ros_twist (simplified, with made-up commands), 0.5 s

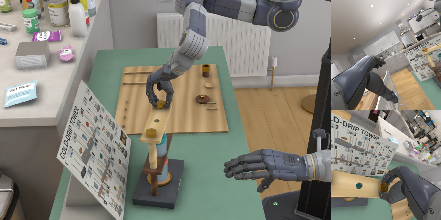R 492 -432 271, 0 4 -100, -4 -100 -4, 26, tips 14 25 125, 24 66 126, 5 66 125, -10 43 56, -22 42 51. L 712 -67 289, 26 -68 -69, -43 56 -71, 96, tips 15 12 123, 21 -106 124, 4 -106 125, -13 -107 122, -28 -104 102. Base. Camera 1501 203 1013, -72 -44 -54, -50 86 -3

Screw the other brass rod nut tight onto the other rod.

right_twist: {linear: {x: 0.000, y: -0.001, z: 0.000}, angular: {x: 0.01, y: 0.00, z: 1.74}}
right_gripper: {position: 0.035}
right_thumb: {thumb_x: 0.002, thumb_y: -0.005, thumb_z: 0.001}
right_index: {index_x: 0.000, index_y: 0.010, index_z: -0.001}
right_middle: {middle_x: 0.002, middle_y: 0.009, middle_z: 0.000}
right_ring: {ring_x: 0.001, ring_y: -0.006, ring_z: 0.013}
right_little: {little_x: 0.000, little_y: -0.002, little_z: 0.010}
left_twist: {linear: {x: -0.001, y: 0.000, z: 0.000}, angular: {x: 0.00, y: 0.00, z: 0.00}}
left_gripper: {position: 0.096}
left_thumb: {thumb_x: 0.000, thumb_y: 0.000, thumb_z: 0.000}
left_index: {index_x: 0.000, index_y: 0.000, index_z: 0.000}
left_middle: {middle_x: 0.000, middle_y: 0.000, middle_z: 0.000}
left_ring: {ring_x: 0.000, ring_y: 0.000, ring_z: 0.000}
left_little: {little_x: 0.000, little_y: 0.000, little_z: 0.000}
cmd_vel: {linear: {x: 0.000, y: 0.000}, angular: {z: 0.000}}
